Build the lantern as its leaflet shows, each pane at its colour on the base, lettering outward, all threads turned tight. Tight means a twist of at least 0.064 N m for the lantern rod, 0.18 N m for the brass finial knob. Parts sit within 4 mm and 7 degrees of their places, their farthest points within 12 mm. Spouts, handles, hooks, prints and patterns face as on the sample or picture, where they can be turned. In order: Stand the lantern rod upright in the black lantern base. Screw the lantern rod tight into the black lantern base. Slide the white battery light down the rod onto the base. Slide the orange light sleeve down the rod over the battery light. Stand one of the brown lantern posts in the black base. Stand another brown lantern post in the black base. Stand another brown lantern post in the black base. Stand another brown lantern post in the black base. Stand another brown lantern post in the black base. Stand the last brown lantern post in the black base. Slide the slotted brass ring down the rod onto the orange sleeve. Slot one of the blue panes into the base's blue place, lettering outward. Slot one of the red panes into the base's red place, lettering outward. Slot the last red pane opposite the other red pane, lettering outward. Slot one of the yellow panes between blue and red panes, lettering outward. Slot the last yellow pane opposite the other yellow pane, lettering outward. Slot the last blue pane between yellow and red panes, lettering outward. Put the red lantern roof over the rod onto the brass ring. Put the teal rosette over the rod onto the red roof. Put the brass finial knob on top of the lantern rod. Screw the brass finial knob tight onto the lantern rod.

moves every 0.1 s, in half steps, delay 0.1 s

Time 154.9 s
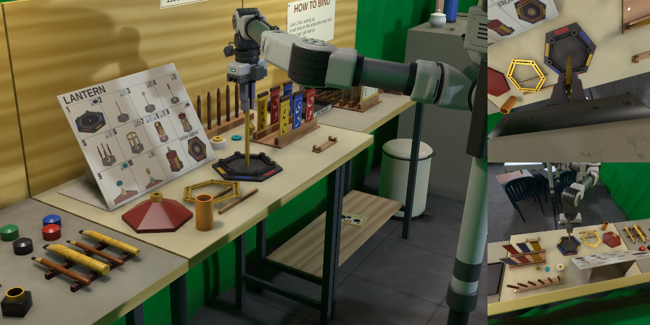C522 R500622655499600501573500568011e532573570

hold
R502502499500504500500
R500502500
hold
R500500500500492497500
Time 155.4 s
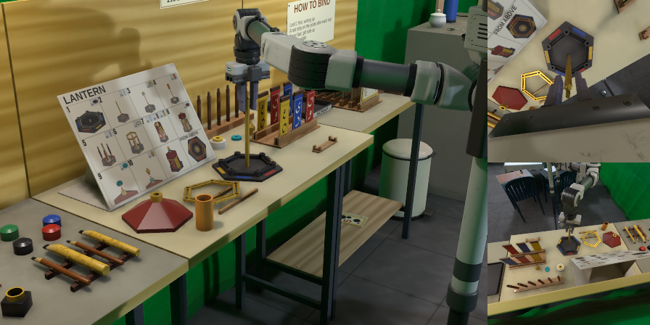C522 R500623655499600501586500551023e532574570

R500500500499454498500e501494502
R500500500500412500500
R500498500500390500500e502486499
R500500500500386500500
R500498500498386501500
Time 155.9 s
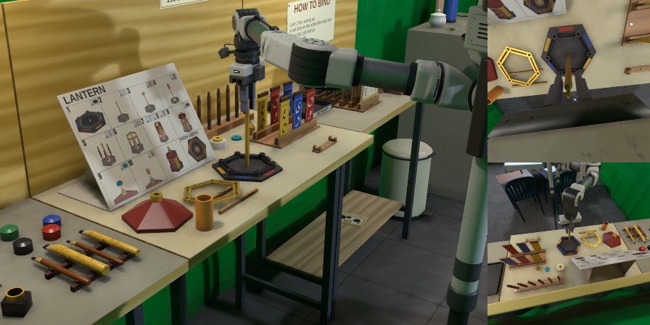C522 R500623655500600501540499592023e532572570

R500500500498386501500e502490499
R500500500500386500500
R500500500500386500500
R500500500500386500500e502490499
R500500500500384500500
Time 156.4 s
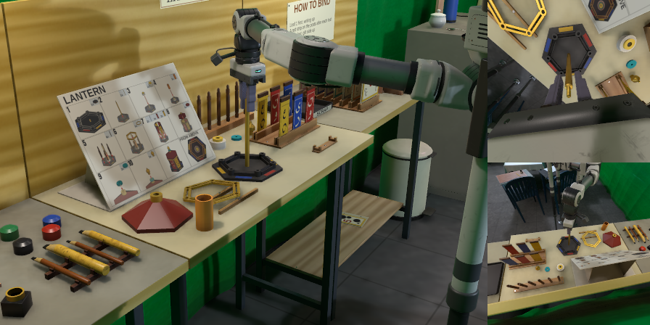C522 R500623655500600501443499582023e532571570

R500498500500384500500
R500500500499386498500e503490500
R500500500499386498500
R500500500498386501500e503488500
R500500500498386501500
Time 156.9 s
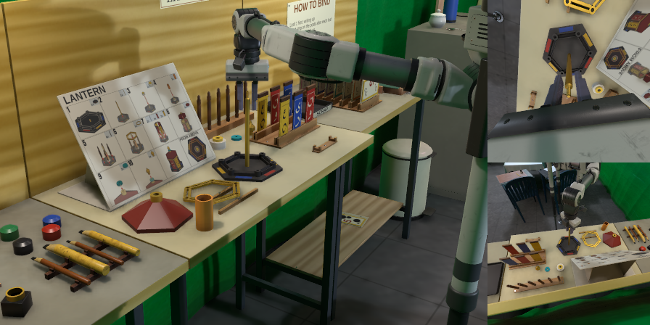C522 R500623655500600501400500493023e533568570

R500500500500386500500e502484503
R500500500500386500500
R500498500500386500500
R500498500500386500500e502488503
R500500500500384500500
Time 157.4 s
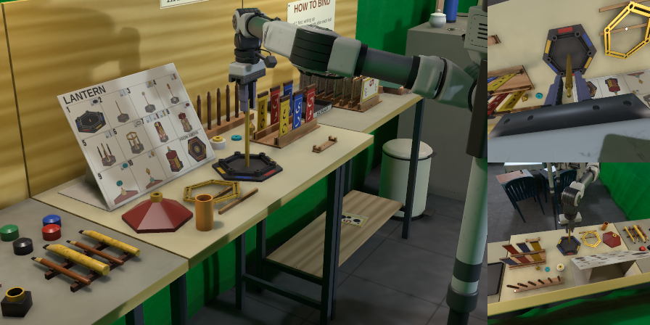C522 R500623655500600501464501407023e534565571

R500500500500384500500e504484502
R500500500500386500500
R500498500500386500500e504482505
R500500500500386500500
R500500500500386500500e505482504
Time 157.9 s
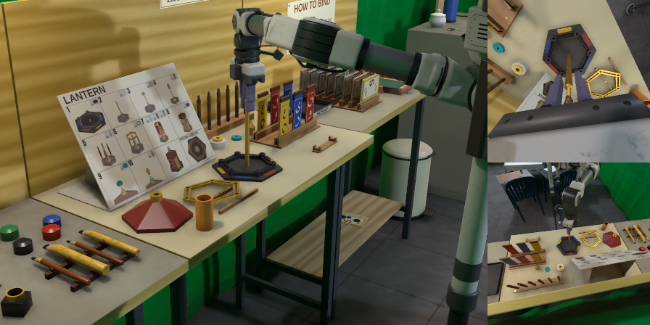C522 R500622655500600501553501415023e534562571

R500500500500386500500
R500498500500386500500e505482504
R500498500500392500500
R500500500500430500500
hold
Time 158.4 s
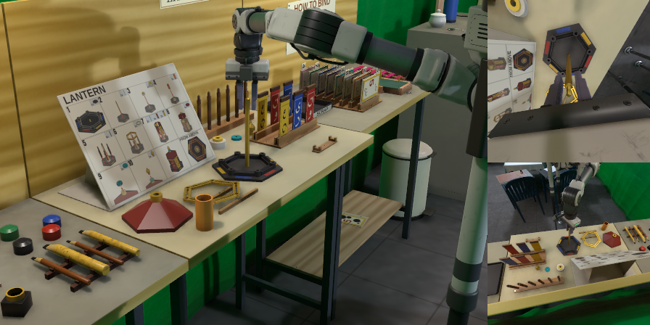C522 R500622655500600501600500497023e536557572

R500500500500496500500
R500500500500500500476
hold
hold
hold
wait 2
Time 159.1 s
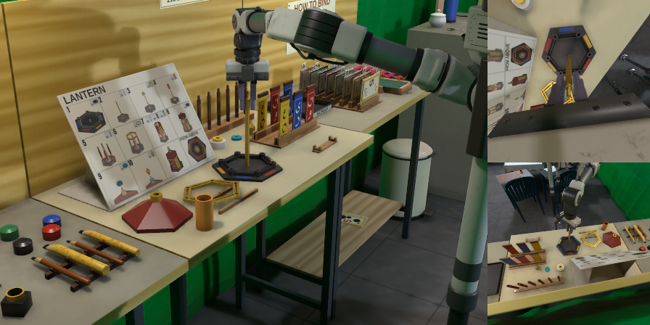C522 R500622655500600501600500502012e536557572

hold
hold
R500500500500546500500e500502500
R500500500500592500500
R500500500500612500500e495516496
R500500500502614499500
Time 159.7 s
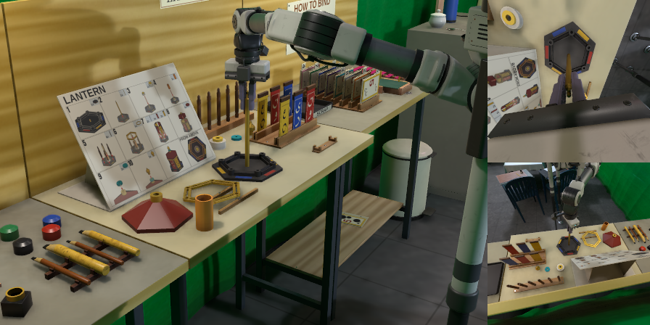C522 R500622655499600501588501452011e535559572

R500500500502614499500e494514499
R500500500500614500500
R500500500500614500500e496514498
R500500500502616499500
R500500500500616500500e497512500
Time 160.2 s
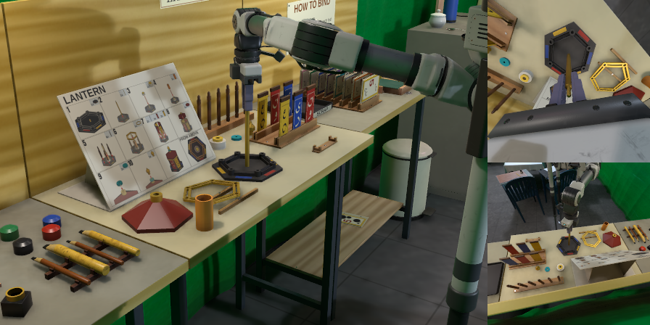C522 R500623655499600501515501401011e534562571

R500500500500614500500
R500500500500614500500e497510500
R500500500500614500500
R500500500500614500500e497512500
R500502500500614500500
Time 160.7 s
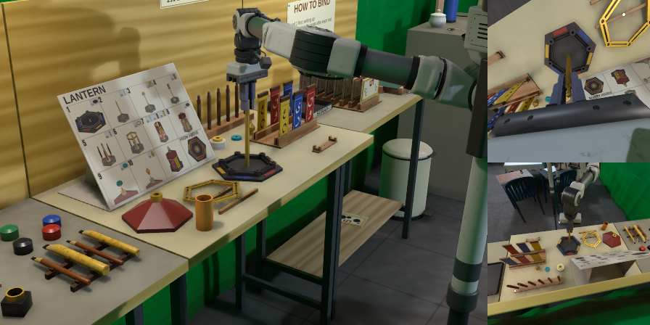C522 R500623655499600501417500445011e533567570

R500502500500614500500e498506501
R501502502500616500500
R501502502499616498500e500508503
R501502502499614498500
R501502502502614499500e498506501
